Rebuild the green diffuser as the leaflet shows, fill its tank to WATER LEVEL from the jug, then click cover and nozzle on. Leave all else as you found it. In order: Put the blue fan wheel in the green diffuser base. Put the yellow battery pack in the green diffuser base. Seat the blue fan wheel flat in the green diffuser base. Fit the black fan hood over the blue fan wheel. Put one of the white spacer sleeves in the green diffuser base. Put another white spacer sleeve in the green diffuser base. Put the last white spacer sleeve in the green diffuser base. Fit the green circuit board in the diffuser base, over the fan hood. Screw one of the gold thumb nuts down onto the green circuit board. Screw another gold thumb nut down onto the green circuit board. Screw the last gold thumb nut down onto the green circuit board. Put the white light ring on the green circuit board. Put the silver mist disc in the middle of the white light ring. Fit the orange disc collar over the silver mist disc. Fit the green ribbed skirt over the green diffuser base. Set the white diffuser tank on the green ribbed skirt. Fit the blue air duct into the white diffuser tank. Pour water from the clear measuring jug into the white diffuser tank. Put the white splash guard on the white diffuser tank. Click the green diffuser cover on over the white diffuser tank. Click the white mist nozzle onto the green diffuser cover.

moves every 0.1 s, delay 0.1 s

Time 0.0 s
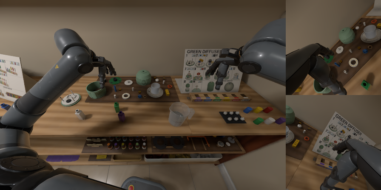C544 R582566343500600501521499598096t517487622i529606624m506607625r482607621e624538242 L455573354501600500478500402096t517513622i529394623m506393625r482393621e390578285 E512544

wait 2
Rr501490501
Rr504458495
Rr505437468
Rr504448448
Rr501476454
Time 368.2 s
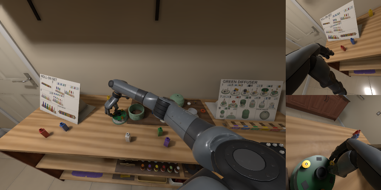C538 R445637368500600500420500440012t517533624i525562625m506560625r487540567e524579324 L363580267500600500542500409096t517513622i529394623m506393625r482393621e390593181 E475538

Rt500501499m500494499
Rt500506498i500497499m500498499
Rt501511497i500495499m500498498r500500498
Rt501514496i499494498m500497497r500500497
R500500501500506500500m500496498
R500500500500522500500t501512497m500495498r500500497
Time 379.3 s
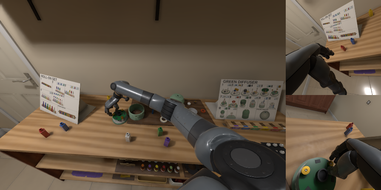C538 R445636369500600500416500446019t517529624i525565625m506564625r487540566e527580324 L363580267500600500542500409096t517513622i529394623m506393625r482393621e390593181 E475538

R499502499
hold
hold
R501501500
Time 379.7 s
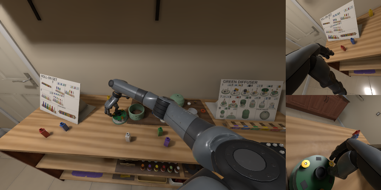C538 R445637368500600500420500440019t517529624i525565625m506564625r487540566e524578324 L363580267500600500542500409096t517513622i529394623m506393625r482393621e389593181 E475538

hold
hold
hold
Rt500505500i499493500m500494500
hold
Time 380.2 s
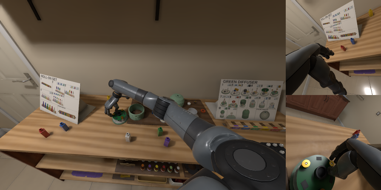C538 R445637368500600500420500441019t517529624i525565625m506564625r487540566e524578324 L363580267500600500542500409096t517513622i529394623m506393625r482393621e390593181 E475538

Rt500505500i499493499m500494500
Ri500498499m500494500
Rt500500499m500494500
Rt500505499i500495499m500498499
Rt501512497i499491498m500496497r500500498
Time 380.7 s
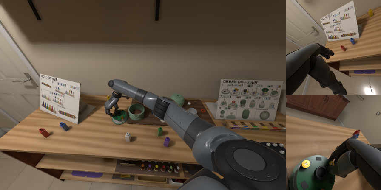C538 R445637368500600500420500441010t517532624i525561626m506557625r487540566e524578324 L363580267500600500542500409096t517513622i529394623m506393625r482393621e390593181 E475538

Rt502518494i499488496m500493495r500500497
Rt501515495i499489496m500494496
R500503500m500494497r500500497
R500505500500509499500r500500497
R501506500500525499500
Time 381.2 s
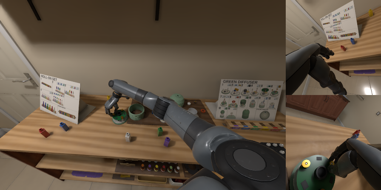C538 R445638368500600500420500441008t517534623i525560625m506556624r487540563e524579324 L363580267500600500542500409096t517513622i529394623m506393625r482393621e390593181 E475538

R501507500501538500500t503518494i499489496m500494497r500500497
R501507499500544500500t504520493i499488496m500493497
R501507499500546500500r500501497
R501507498500546500500
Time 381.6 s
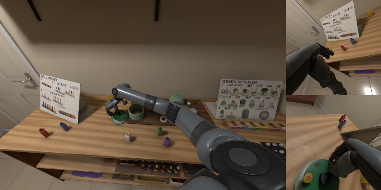C538 R444638369501600500400501496007t516534623i525560625m506556624r487540559e544588323 L363580267500600500542500409096t517513622i529394623m506393625r482393621e389593181 E475538

R500507498500547500500i499487496
R500507498500547500500r500501499
R500507498500541500500
R500507498500523500500
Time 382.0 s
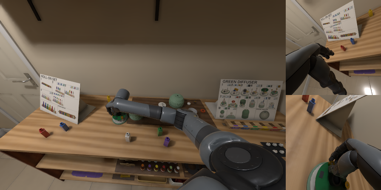C538 R445638368500600501421499561007t515534623i525560625m506556624r487542557e547596318 L363580267500600500542500409096t517513622i529394623m506393625r482393621e389593181 E475538

hold
R500507499499501499500
Rt507519493r500501499
hold
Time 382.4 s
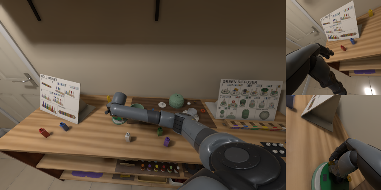C538 R444638368500600501429499571007t514534623i525559625m506556624r487542557e546597318 L363580267500600500542500409096t517513622i529394623m506393625r482393621e389593181 E475538

R500507499499505499500
R500507498499518499500
R500507498499529500500
R500507498500534500500
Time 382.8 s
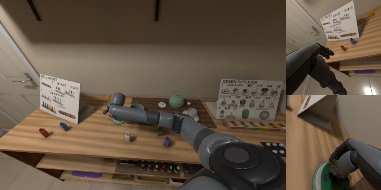C538 R444638368500600501443499582007t515534623i525560625m506556624r486543556e543600316 L363580267500600500542500409096t517513622i529394623m506393625r482393621e389593181 E475538

R500507498500531499500
R501507499499518499500
Rt509520494i499487495
hold
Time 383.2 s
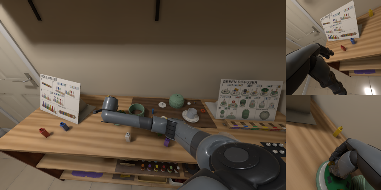C538 R444638368499600501473499596008t514534623i525560626m506557624r486543556e538602314 L363580268500600500542500409096t517513622i529394623m506393625r482393621e390593182 E475538

L501500502
R502507500499508498500 L500500502
R502507500499527498500
R501507500500538499500
